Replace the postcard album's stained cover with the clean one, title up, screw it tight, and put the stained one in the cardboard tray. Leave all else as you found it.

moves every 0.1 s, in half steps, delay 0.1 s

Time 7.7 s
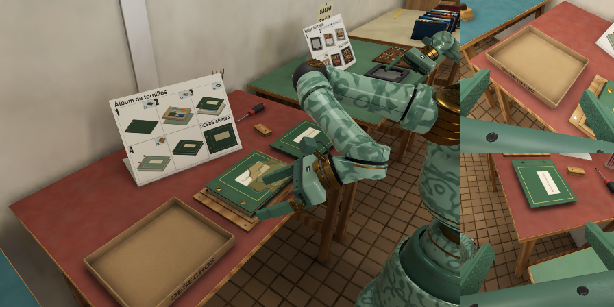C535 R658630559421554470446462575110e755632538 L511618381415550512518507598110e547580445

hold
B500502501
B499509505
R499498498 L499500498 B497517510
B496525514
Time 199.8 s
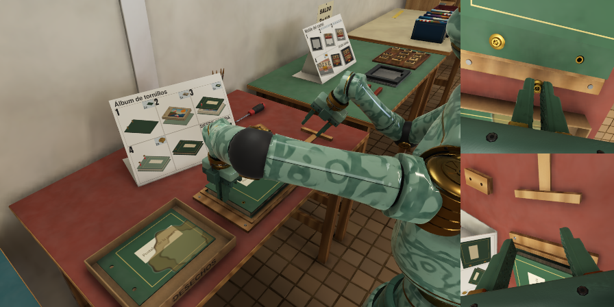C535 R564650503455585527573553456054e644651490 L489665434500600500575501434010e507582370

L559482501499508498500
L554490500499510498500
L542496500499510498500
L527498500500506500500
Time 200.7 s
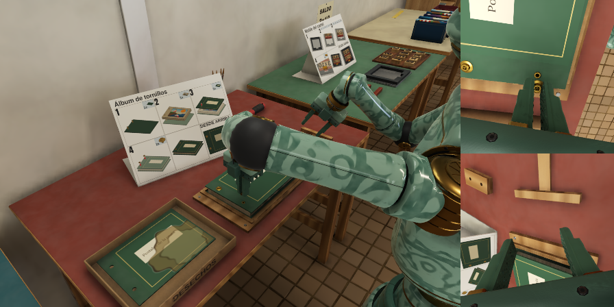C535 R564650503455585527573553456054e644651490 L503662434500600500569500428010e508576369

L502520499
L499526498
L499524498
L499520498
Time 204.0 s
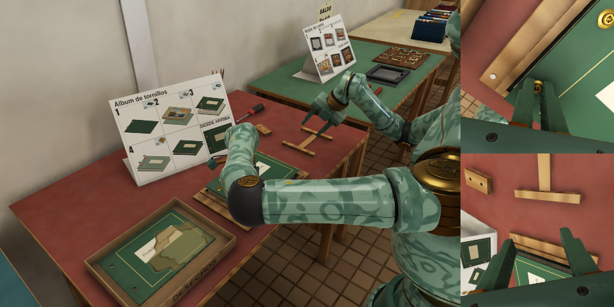C535 R564650503455585527573553456054e644651490 L503670434500600500530500595010e506604362

L500500500500612500500
L500500500502612499500
L500500500502614499500
L500500500502606499500
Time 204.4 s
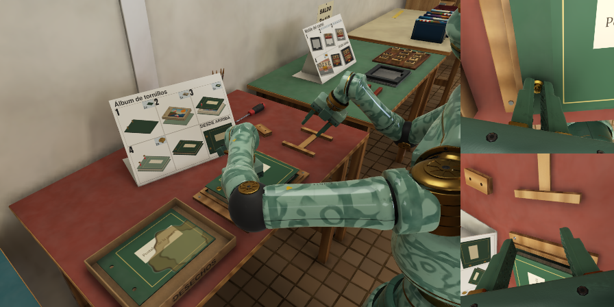C535 R564650503455585527573553456054e644651490 L503670434500600500591500542010e506607362

L500500500502566499500
L500500500500524500500
hold
hold
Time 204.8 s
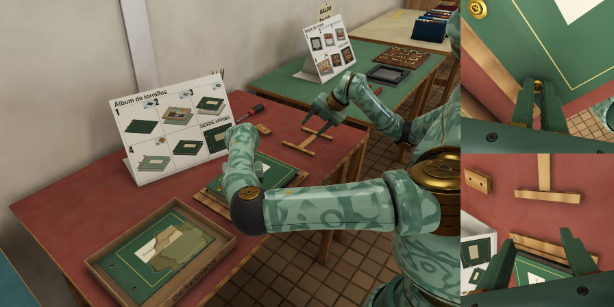C535 R564650503455585527572553456054e644651490 L503670434500600500600500503010e507609362

L500500500500500500516
hold
hold
hold
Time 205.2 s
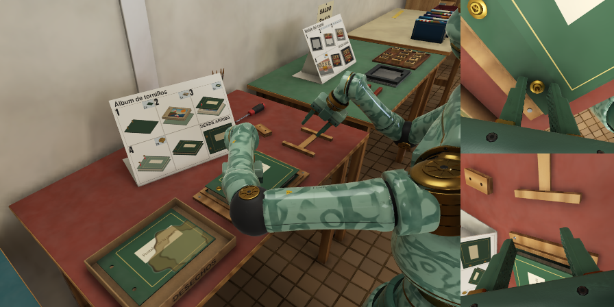C535 R564650503455585527573553456054e644651490 L503670434500600500600500503026e507609362

hold
L502502499
L500506500501492502500
L500504500501456502500
L502500499500416500500
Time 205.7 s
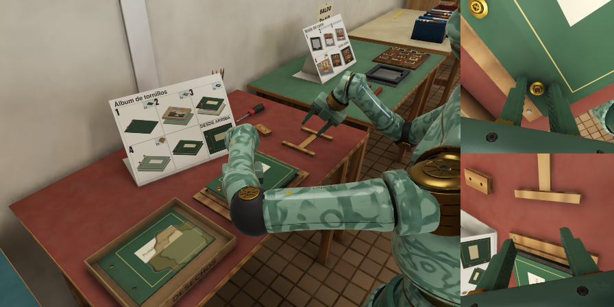C535 R564650503455585527573553456054e644651490 L503671434500600500600500509026e507610362

L501498497500396500500
L499498498500392500500e496478501
L500500500500392500500
L500498500500392500500
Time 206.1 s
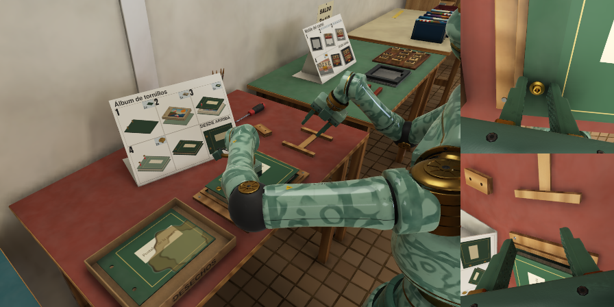C535 R564650503455585527573553456054e644651490 L503671434500600500566500575026e506607362

L502500499500392500500
L502498499500392500500
L502500499499392498500
L502500499499392498500
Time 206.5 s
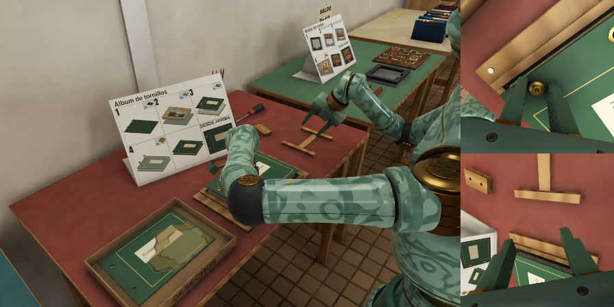C535 R564650503455585527573553456054e644651490 L503671434500600500492500600026e506603362

L502498499498392501500e498478507
L502498499498392501500
L500500500500392500500
L500500500500392500500
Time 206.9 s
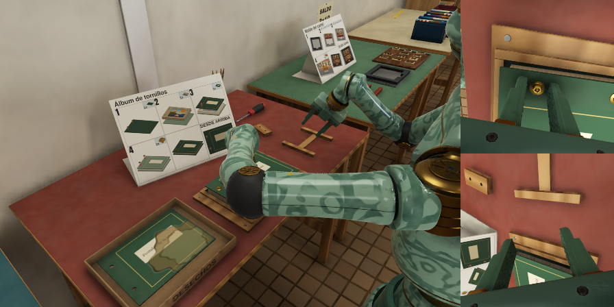C535 R564650503455585527572553456054e643651490 L503671434500600500423500563026e505599363

L501500497500392500500
L501500497500392500500e500478506
L501500497499392498500
L500500500499392498500
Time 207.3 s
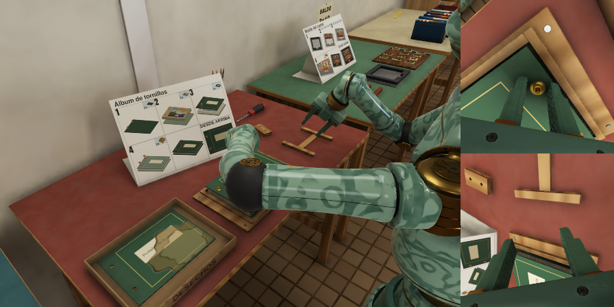C535 R564650503455585527572553456054e644651490 L503671434500600500401500488026e505595364

L500500500500392500500
L501500497498392501500
L501500497498394501500
L501500497500394500500e503476510
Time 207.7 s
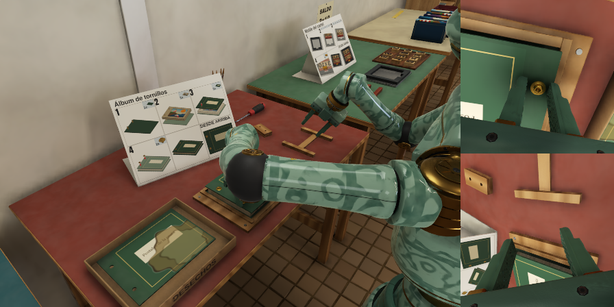C535 R564650503455585527573553456054e644651490 L503671434500600500439500420026e506592366

L500500500500392500500
L498500501500392500500
L500500500500392500500
L499500498500398500500
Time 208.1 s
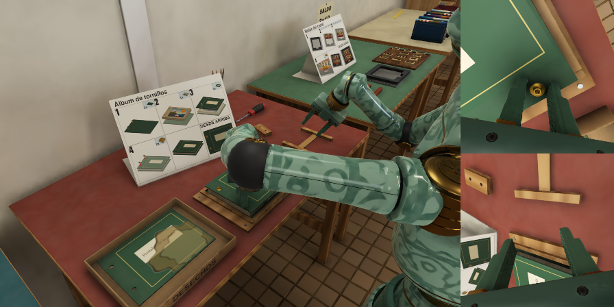C535 R564650503455585527572553456054e644651490 L503671434500600500514500401026e506587368

L499500498500436500500
L499500498500476500500
hold
hold
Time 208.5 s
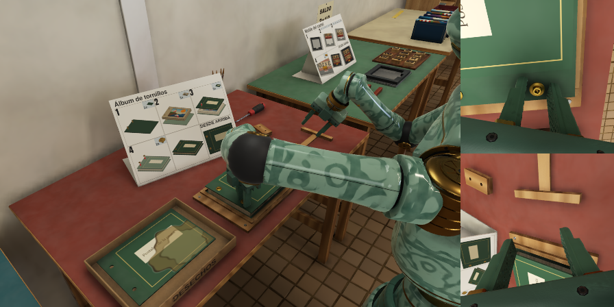C535 R564650503455585527573553456054e644651490 L503671434500600500551500414026e507584369

L500500500500502500474
hold
hold
hold
L502500499500508500500
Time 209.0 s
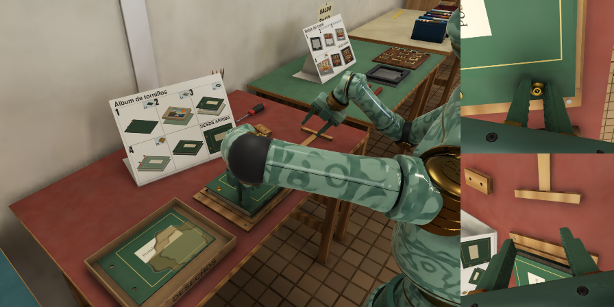C535 R564650503455585527572553456054e644651490 L503671434500600500551500414017e507584369

L502500499500546500500
L502500499500588500500
L500500500499610498500e497518490
L500500500499612498500
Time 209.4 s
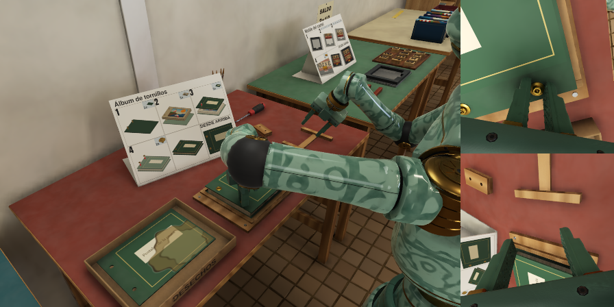C535 R564650503455585527573553456054e644651490 L503671434500600500520500402017e506586368

L500500500502612499500
L502500499502614499500
L502500499502614499500
L503500501502612499500
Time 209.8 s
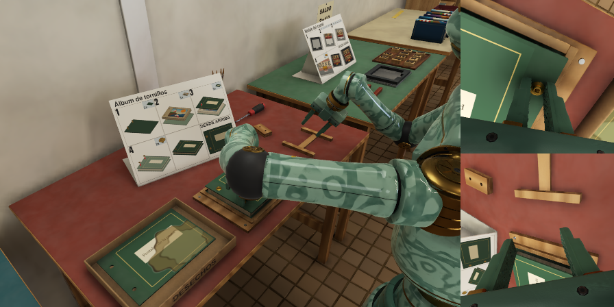C535 R564650503455585527573553456054e644651490 L503671434500600500441500420017e506591366

L503500501502612499500
L503500501502614499500
L501498502500614500500e500514494
L503498501500612500500
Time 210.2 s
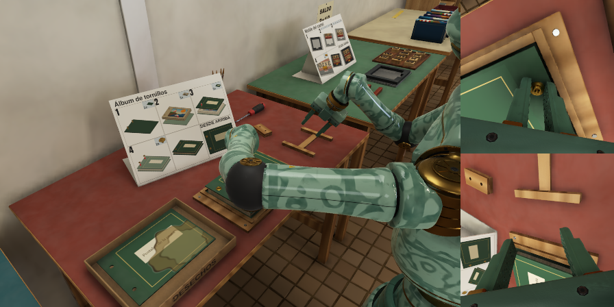C535 R564650503455585527573553456054e644651490 L503671434500600500400500490017e505596364

L503498501502612499500
L503498501502614499500
L503498501500614500500
L503498501500612500500
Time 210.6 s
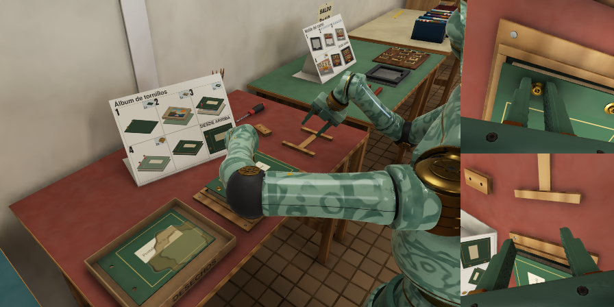C535 R564650503455585527573553456054e644651490 L503671434500600500426500568017e506600363

L503498501502612499500e501512496
L502498499502612499500
L502498499502614499500
L502498499502614499500
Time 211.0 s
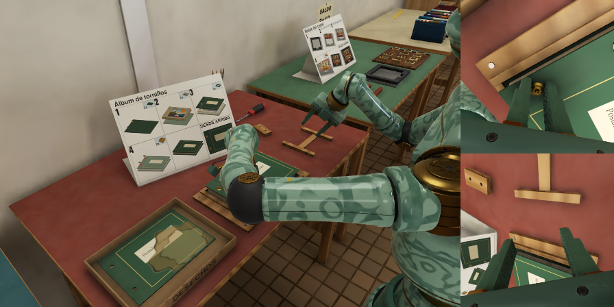C535 R564650503455585527573553456054e644651490 L503671434500600500500500600016e506603363

L500498500502612499500
L500498500502612499500
L500498500502612499500
L499498498502614499500
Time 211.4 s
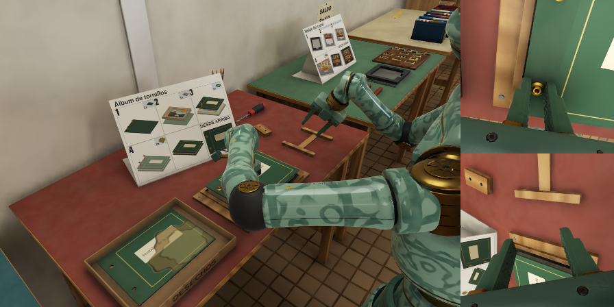C535 R564650503455585527572553456054e644651490 L503671434500600500575500566016e507607362

L499498498500614500500e501510497
L499498498500606500500
L499498498500566500500
hold
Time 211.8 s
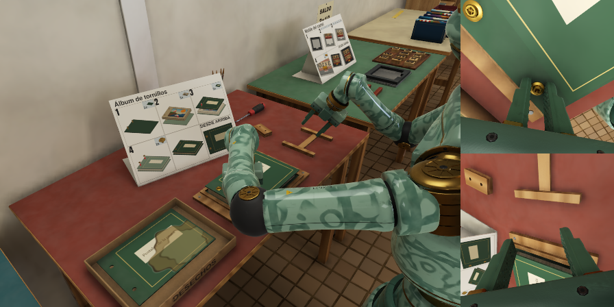C535 R564650503455585527572553456054e644651490 L503671434500600500600500491016e507610362

L499498498500504500500
hold
hold
L502498499500498500510
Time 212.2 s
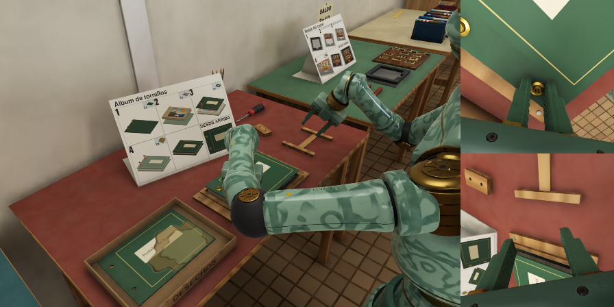C535 R564650503455585527572553456054e643651490 L503671434500600500598500480016e507611362

hold
L502500499
hold
L500500500500492500500
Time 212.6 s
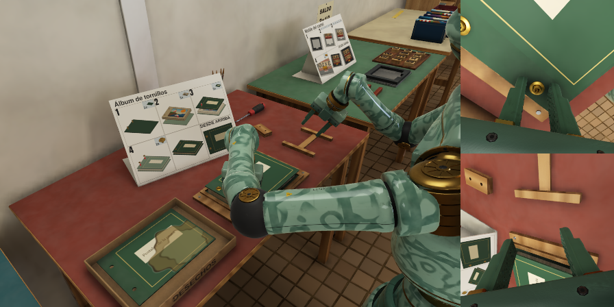C535 R564650503455585527573553456054e643651490 L503671434500600500598500480026e507611362

L500500500500454500500
L499500498500412500500
L501500497500392500500
L501500497500388500500
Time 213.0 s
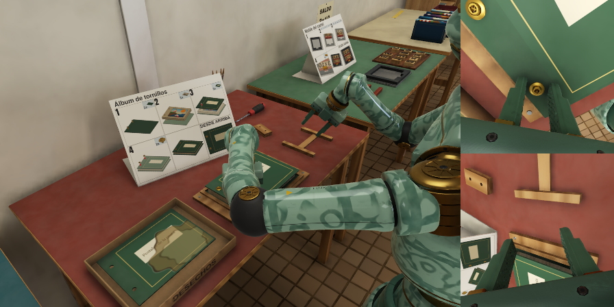C535 R564650503455585527572553456054e643651490 L503671434500600500599500513026e507609362

L501500497500386500500
L501500497498386501500
L502500499498388501500e497476505
L502500499500388500500
